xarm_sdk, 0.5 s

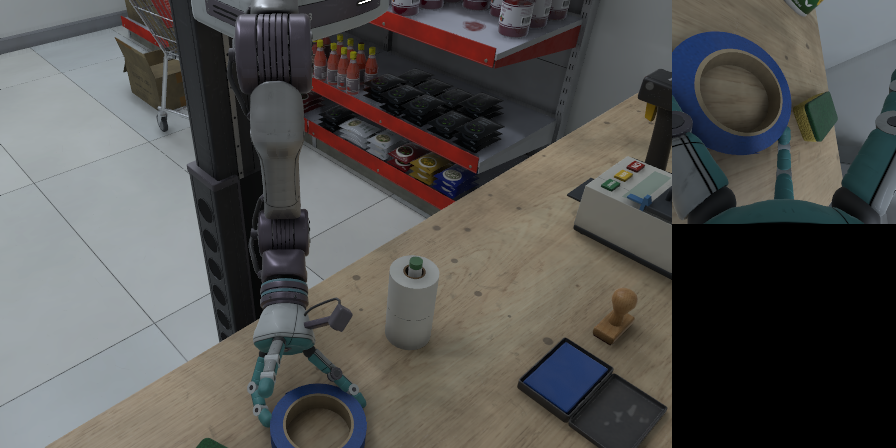R 465 -326 41, 69 -56 -46, -46 -83 32, 119, tips 0 -95 105, 81 47 107, -21 12 122. Camera 804 -549 627, -59 53 -61, 66 75 0
arm.set_servo_cartesian([464.7, -326.3, 40.6, 144.9, -55.9, 1.4])
arm.set_gripper_position(850)
arm.move_thumb(0.0, -95.1, 105.1)
arm.move_index(81.2, 46.9, 107.2)
arm.move_middle(-21.3, 12.3, 122.2)

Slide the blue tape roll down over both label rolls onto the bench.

arm.set_servo_cartesian([466.7, -303.7, 102.2, 145.6, -56.1, 2.6])
arm.set_gripper_position(811)
arm.move_thumb(0.0, -81.4, 115.4)
arm.move_index(81.4, 47.0, 107.0)
arm.move_middle(-4.6, 2.5, 113.3)
